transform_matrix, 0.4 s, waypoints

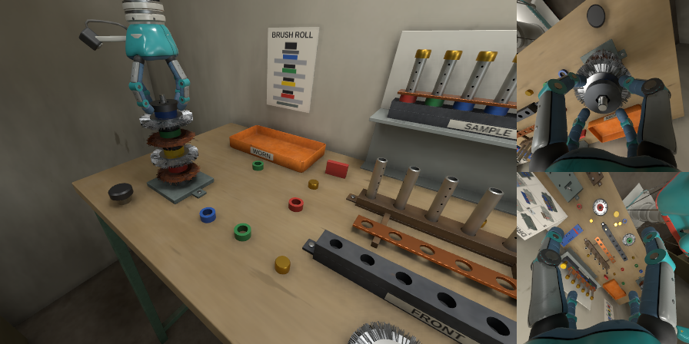R 354 -270 558, 0 0 -100, 0 100 0, 126, tips 0 -73 123, 72 0 123, 0 72 123, -72 0 123. L 461 409 192, -1 -1 -100, -11 99 -1, 63, tips 0 38 123, 38 0 124, 0 -38 123, -38 0 123. Base. Head 28 31. Camera 156 42 304, 75 40 -52, 47 -88 0
right matrix: -1.000 -0.001 -0.003 0.354 -0.001 1.000 0.000 -0.270 0.003 0.000 -1.000 0.558; gripper: 0.126; thumb: 0.000 -0.073 0.123; index: 0.072 0.000 0.123; middle: 0.000 0.072 0.123; ring: -0.072 0.000 0.123
left matrix: -0.994 -0.106 -0.009 0.461 -0.106 0.994 -0.014 0.409 0.010 -0.013 -1.000 0.192; gripper: 0.063; thumb: 0.000 0.038 0.123; index: 0.038 0.000 0.124; middle: 0.000 -0.038 0.123; ring: -0.038 0.000 0.123
base: 0.000 0.000 0.000
head: 0.486 0.549

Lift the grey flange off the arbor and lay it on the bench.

right matrix: -1.000 -0.001 -0.002 0.355 -0.001 1.000 0.000 -0.270 0.002 0.000 -1.000 0.559
left matrix: -0.994 -0.106 -0.009 0.462 -0.106 0.994 -0.014 0.409 0.010 -0.013 -1.000 0.191; gripper: 0.049; thumb: 0.000 0.030 0.123; index: 0.029 0.000 0.124; middle: 0.000 -0.030 0.123; ring: -0.030 0.000 0.123
base: 0.000 0.000 -0.001
head: 0.483 0.549
